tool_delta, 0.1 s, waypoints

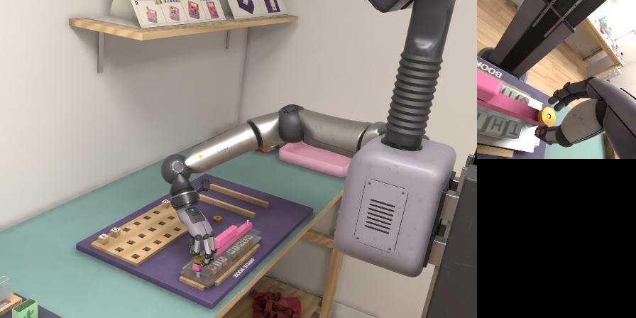R -19 640 1041, 1 100 0, 62 0 -78, 34, tips 12 16 105, 20 62 105, 5 63 106, -8 34 55. Base. Camera 726, 4 36 93, 99 -11 0

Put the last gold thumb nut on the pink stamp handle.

R516484465501500488501t501499500m500500500r500500499 B500501501
